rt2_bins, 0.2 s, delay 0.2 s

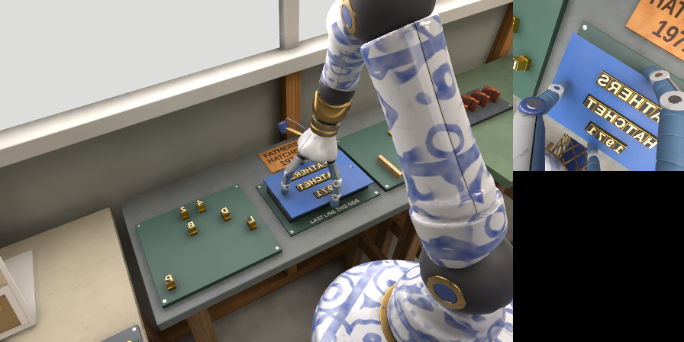R 408 -168 33, 10 24 -97, -41 -88 -26, 125, tips 0 -54 152, 73 29 146, -74 30 146. Base. Camera 89 346 665, 49 -53 -69, -78 -63 -6

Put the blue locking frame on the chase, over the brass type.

0 128 128 127 133 127 128 57 128 128 128 128 128 128 128 128 128 128 128 128
